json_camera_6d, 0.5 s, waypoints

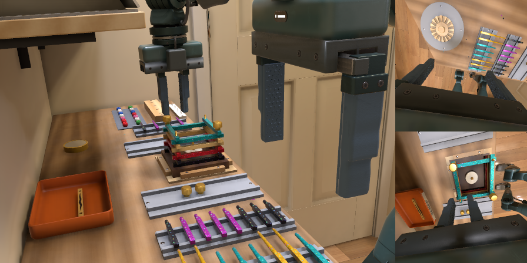R -44 -47 748, 6 95 32, 94 -16 30, 27. L 89 14 319, 5 95 32, -28 -29 91, 110. Base. Camera 322, -6 -95 -32
{"right": {"position": [-0.044, -0.047, 0.748], "rotation": [-0.334, -0.284, 0.899, 0.941, -0.156, 0.300], "gripper": 0.027}, "left": {"position": [0.089, 0.014, 0.319], "rotation": [-0.958, 0.139, -0.250, -0.281, -0.291, 0.915], "gripper": 0.110}, "base": [0.000, 0.000, 0.000]}

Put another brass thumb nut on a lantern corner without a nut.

{"right": {"position": [-0.005, -0.002, 0.656], "rotation": [-0.971, -0.025, 0.237, 0.232, -0.325, 0.917], "gripper": 0.027}, "left": {"position": [0.089, 0.014, 0.319], "rotation": [-0.958, 0.139, -0.250, -0.281, -0.291, 0.915], "gripper": 0.110}, "base": [0.000, 0.000, 0.000]}
